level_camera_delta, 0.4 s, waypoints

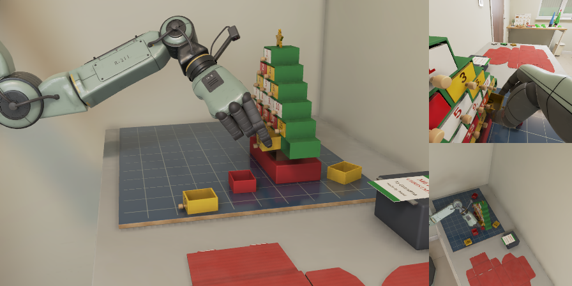R 89 257 835, 56 82 9, 14 1 -99, 23, tips 19 28 149, 20 86 150, 8 54 76, -14 52 67. Base. Camera 363, 0 31 95, 100 1 0

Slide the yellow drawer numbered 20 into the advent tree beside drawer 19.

R514497500499495507484t501510498i501491498m500499501r500499500 B501500500
